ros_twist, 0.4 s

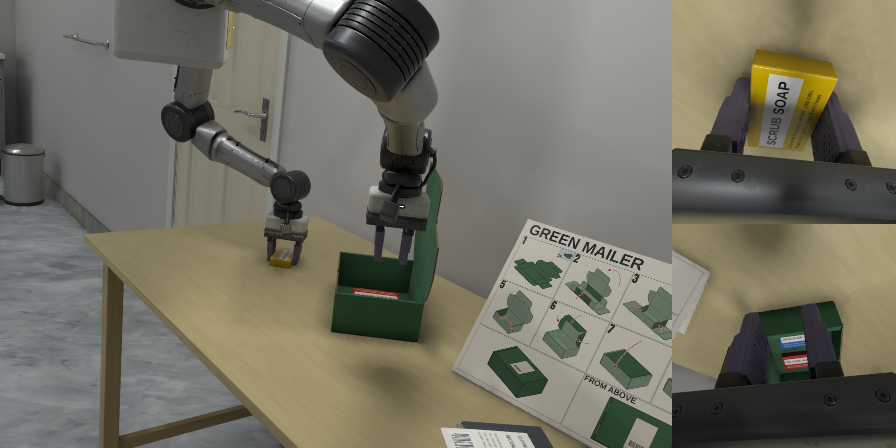R 385 -242 209, 0 0 -100, -99 13 0, 30. L 237 262 15, 0 0 -100, -97 24 0, 50. Base. Camera 159 -1278 542, 12 96 -27, 99 -9 11

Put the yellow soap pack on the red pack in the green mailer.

right_twist: {linear: {x: 0.000, y: 0.000, z: 0.000}, angular: {x: 0.00, y: 0.00, z: 0.00}}
right_gripper: {position: 0.030}
left_twist: {linear: {x: 0.009, y: -0.009, z: 0.070}, angular: {x: 0.00, y: 0.00, z: -0.18}}
left_gripper: {position: 0.047}
cmd_vel: {linear: {x: 0.000, y: 0.000}, angular: {z: 0.000}}
